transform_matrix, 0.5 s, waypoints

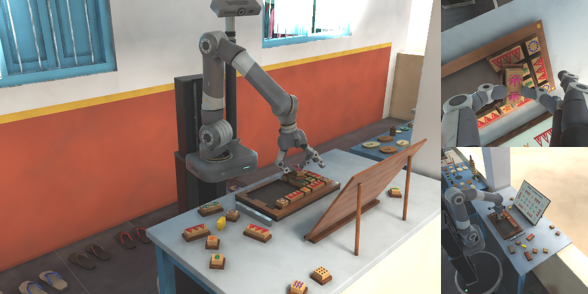R 399 181 969, 7 22 -97, 29 93 23, 24, tips 0 -26 158, 30 95 177, 0 22 161, -30 95 177. Base. Camera 1534 -842 1652, -80 47 -36, 51 86 -2
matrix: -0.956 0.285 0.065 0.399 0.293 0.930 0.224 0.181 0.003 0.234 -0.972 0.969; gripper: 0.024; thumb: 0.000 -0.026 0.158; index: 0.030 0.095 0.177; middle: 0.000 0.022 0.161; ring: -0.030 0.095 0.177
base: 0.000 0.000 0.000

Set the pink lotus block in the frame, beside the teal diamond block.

matrix: -0.991 -0.130 -0.027 0.421 -0.132 0.964 0.231 0.136 -0.004 0.233 -0.973 0.961; gripper: 0.009; thumb: 0.000 -0.020 0.156; middle: 0.000 0.012 0.156; ring: -0.030 0.094 0.177
